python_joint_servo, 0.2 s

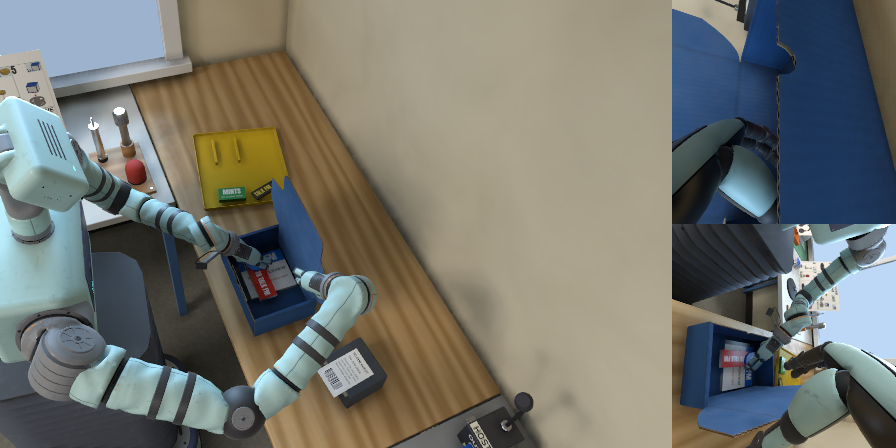R joints 66 41 -33 75 140 -109 -66, 542 -118 275, 34 33 -88, -70 72 0, 81, tips 13 -10 103, 18 89 104, 3 90 105. L joints 18 23 -37 111 19 -82 28, 460 130 35, 31 36 -88, -80 60 -4, 51, tips 12 -7 105, 18 -73 105, 3 -67 105. Torso joints 280. Base. Camera 258 -706 1376, 27 54 -80, 95 -30 12
right.servo_j([1.155, 0.723, -0.582, 1.312, 2.451, -1.910, -1.158])
right.gripper.move(0.081)
right.move_thumb(0.013, -0.010, 0.103)
right.move_index(0.018, 0.089, 0.104)
right.move_middle(0.003, 0.090, 0.105)
left.servo_j([0.312, 0.404, -0.641, 1.933, 0.331, -1.435, 0.480])
left.gripper.move(0.051)
left.move_thumb(0.012, -0.007, 0.105)
left.move_index(0.018, -0.073, 0.105)
left.move_middle(0.003, -0.067, 0.105)
torso.move(0.280)
base.move(0.000, 0.000, 0.000)

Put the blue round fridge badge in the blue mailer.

left.servo_j([0.313, 0.405, -0.640, 1.932, 0.333, -1.435, 0.480])
left.gripper.move(0.055)
left.move_thumb(0.012, -0.004, 0.105)
left.move_index(0.018, -0.075, 0.105)
left.move_middle(0.003, -0.070, 0.106)
